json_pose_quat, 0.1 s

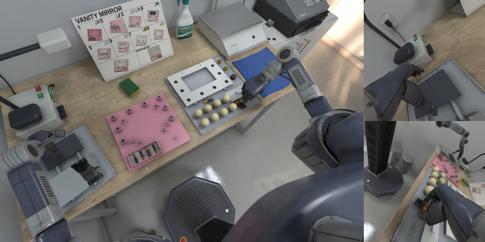R 375 -411 931, 0 0 -100, -2 100 0, 9, tips 15 30 124, 15 64 126, 6 44 74, -10 40 66, -21 39 59. L 571 436 941, 0 -1 -100, -98 -18 0, 96, tips 15 12 123, 21 -106 124, 4 -106 125, -13 -107 122, -28 -104 102. Base. Camera 153 118 1611, 37 -24 -90, -49 -87 3
{"right": {"position": [0.375, -0.411, 0.931], "rotation": [0.000, -0.009, 1.000, -0.002], "gripper": 0.009, "thumb": [0.015, 0.030, 0.124], "index": [0.015, 0.064, 0.126], "middle": [0.006, 0.044, 0.074], "ring": [-0.010, 0.040, 0.066], "little": [-0.021, 0.039, 0.059]}, "left": {"position": [0.571, 0.436, 0.941], "rotation": [0.002, 0.767, -0.642, 0.002], "gripper": 0.096, "thumb": [0.015, 0.012, 0.123], "index": [0.021, -0.106, 0.124], "middle": [0.004, -0.106, 0.125], "ring": [-0.013, -0.107, 0.122], "little": [-0.028, -0.104, 0.102]}, "base": [0.000, 0.000, 0.000]}

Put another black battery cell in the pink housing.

{"right": {"position": [0.375, -0.410, 0.932], "rotation": [0.000, -0.009, 1.000, 0.000], "gripper": 0.010, "index": [0.015, 0.065, 0.126], "ring": [-0.010, 0.040, 0.065], "little": [-0.021, 0.039, 0.060]}, "left": {"position": [0.572, 0.436, 0.941]}}
